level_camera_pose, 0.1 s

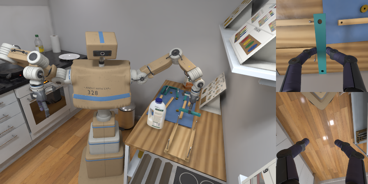R -487 580 718, 0 100 -1, 72 0 -69, 62, tips 0 -40 146, 0 39 147. L 431 675 939, 0 100 0, 43 0 90, 15, tips 0 15 145, 0 -17 145. Base. Camera 837, 4 50 87, 100 -7 0
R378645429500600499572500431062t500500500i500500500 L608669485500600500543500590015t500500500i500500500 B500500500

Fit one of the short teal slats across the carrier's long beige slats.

L607670483500600500543500590000t500470482i500544470
